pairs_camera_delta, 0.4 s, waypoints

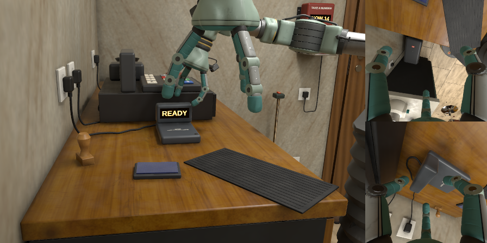R -6 -80 988, -38 91 18, 18 26 -95, 80, tips 0 -48 147, 42 24 146, -42 24 146. L 59 -45 494, -1 96 27, 59 -21 78, 142, tips 0 82 147, 71 -41 147, -71 -41 147. Camera 298, 2 -96 -27

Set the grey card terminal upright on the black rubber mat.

R: position x=-16 y=+38 z=+8 rotation rx=+0.1 ry=+0.0 rz=+0.0 grip=-4 thumb thumb_x=+0 thumb_y=+5 thumb_z=+0 index index_x=-4 index_y=-2 index_z=+0 middle middle_x=+4 middle_y=-2 middle_z=+0 | L: position x=+0 y=+0 z=+0 rotation rx=+0.0 ry=+0.0 rz=+0.1
